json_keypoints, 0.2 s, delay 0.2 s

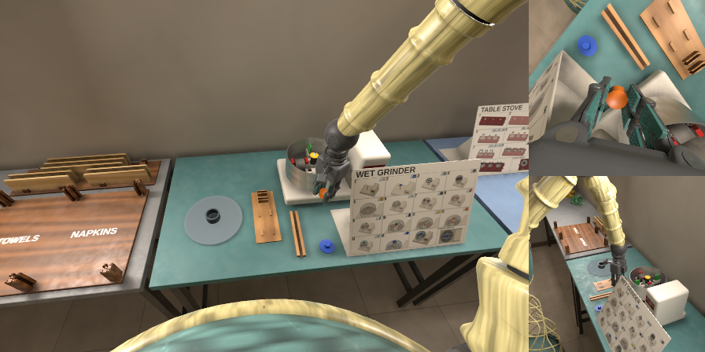R 606 -265 1014, 0 1 -100, 86 51 1, 29. Base. Camera 129 -10 1617, 69 -8 -72, -12 -99 0
{"arm": {"points": [605.4, -265.7, 1133.9, 584.8, -277.3, 1013.8, 626.6, -252.3, 1014.1]}, "base": [0.0, 0.0, 0.000]}

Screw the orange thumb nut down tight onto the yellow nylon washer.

{"arm": {"points": [695.6, -266.6, 1187.5, 677.9, -278.8, 1067.4, 713.4, -252.5, 1067.6]}, "base": [-0.1, 0.0, 0.000]}
